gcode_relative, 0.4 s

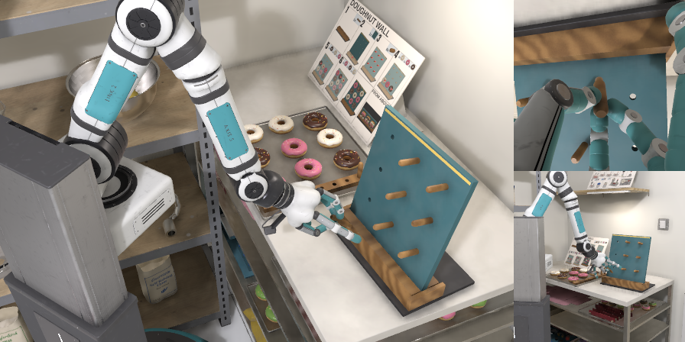R 338 -423 136, 55 -54 -64, 78 5 62, 7, tips 0 -11 145, 89 -29 145, 7 10 146, -7 9 146, -89 -29 145. Base. Camera -563 -835 1146, 62 43 -66, 54 -84 -3

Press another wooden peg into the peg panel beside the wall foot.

G91 G1 X14.4 Y7.4 Z1.1 A2.8 B-16.3 C-2.4 S18.9
